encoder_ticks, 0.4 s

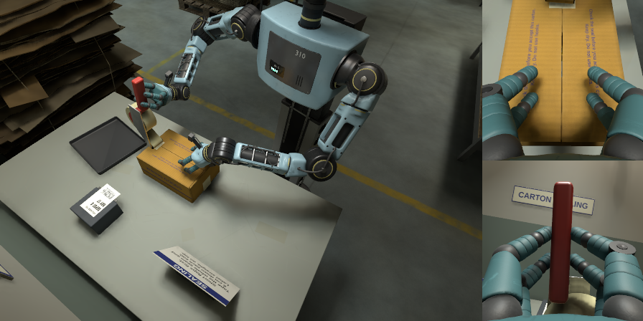R joints -15 67 -20 112 66 52 64, 496 -306 350, 82 27 50, 21 -96 18, 15, tips 19 -17 131, 19 14 129, -19 14 129, -19 -17 131. L joints 33 8 -53 87 52 -60 61, 461 -132 141, 15 -69 -70, -98 -21 0, 55, tips 19 36 131, 19 -36 131, -19 -39 131, -19 39 131. Torso joints 757. Base. Camera 779 401 914, -46 -40 -79, -70 72 4
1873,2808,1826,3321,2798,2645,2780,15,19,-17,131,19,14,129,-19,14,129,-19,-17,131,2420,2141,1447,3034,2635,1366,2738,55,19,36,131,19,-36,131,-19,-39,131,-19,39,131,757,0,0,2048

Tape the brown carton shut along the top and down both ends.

1883,2771,1805,3353,2786,2612,2711,1,19,11,116,19,-23,103,-19,-27,97,-19,23,105,2419,2139,1446,3021,2635,1372,2732,56,19,36,131,19,-36,131,-19,-32,132,-19,27,131,756,0,0,2048
